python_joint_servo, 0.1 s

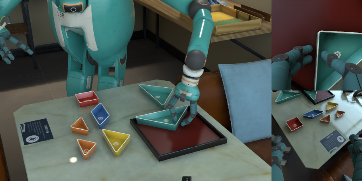R joints 42 37 -23 104 85 -81 35, 438 -52 939, 0 73 -68, 97 16 17, 126, tips 0 -75 146, 12 74 147, -12 74 147. L joints 6 69 -13 76 -96 66 -101, 343 563 728, 13 -17 -98, 0 -98 18, 17, tips 0 17 145, 12 -17 147, -12 -16 146. Torso joints 486. Base. Camera 1499 909 1441, -82 -37 -44, -40 92 -3
right.servo_j([0.739, 0.643, -0.406, 1.809, 1.483, -1.408, 0.607])
right.gripper.move(0.126)
right.move_thumb(0.000, -0.075, 0.146)
right.move_index(0.012, 0.074, 0.147)
right.move_middle(-0.012, 0.074, 0.147)
left.servo_j([0.097, 1.209, -0.218, 1.333, -1.673, 1.153, -1.755])
left.gripper.move(0.017)
left.move_thumb(0.000, 0.017, 0.145)
left.move_index(0.012, -0.017, 0.147)
left.move_middle(-0.012, -0.016, 0.146)
torso.move(0.486)
base.move(0.000, 0.000, 0.000)

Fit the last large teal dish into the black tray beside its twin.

left.servo_j([0.090, 1.222, -0.211, 1.348, -1.666, 1.158, -1.746])
left.move_middle(-0.012, -0.017, 0.146)
